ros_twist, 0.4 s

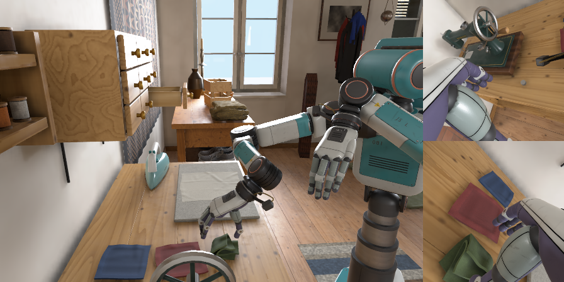R 606 -317 61, 2 -11 -99, 74 -67 9, 83, tips 15 -1 122, 21 96 121, 4 96 123, -13 97 120, -28 96 102. L 515 -78 265, 0 0 -100, -100 0 0, 93, tips 15 10 122, 21 -103 119, 4 -105 123, -13 -106 119, -28 -102 98. Camera 1149 123 570, -72 -62 -31, -65 76 0

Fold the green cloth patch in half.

right_twist: {linear: {x: 0.000, y: -0.001, z: -0.015}, angular: {x: -0.04, y: -0.07, z: 0.09}}
right_gripper: {position: 0.083}
right_thumb: {thumb_x: 0.000, thumb_y: 0.000, thumb_z: 0.000}
right_index: {index_x: 0.000, index_y: 0.000, index_z: 0.000}
right_middle: {middle_x: 0.000, middle_y: 0.000, middle_z: 0.000}
right_ring: {ring_x: 0.000, ring_y: 0.000, ring_z: 0.000}
right_little: {little_x: 0.000, little_y: 0.000, little_z: 0.000}
left_twist: {linear: {x: 0.000, y: 0.000, z: 0.000}, angular: {x: 0.00, y: 0.00, z: 0.00}}
left_gripper: {position: 0.093}
left_thumb: {thumb_x: 0.000, thumb_y: 0.000, thumb_z: 0.000}
left_index: {index_x: 0.000, index_y: 0.000, index_z: 0.000}
left_middle: {middle_x: 0.000, middle_y: 0.000, middle_z: 0.000}
left_ring: {ring_x: 0.000, ring_y: 0.000, ring_z: 0.000}
left_little: {little_x: 0.000, little_y: 0.000, little_z: 0.000}
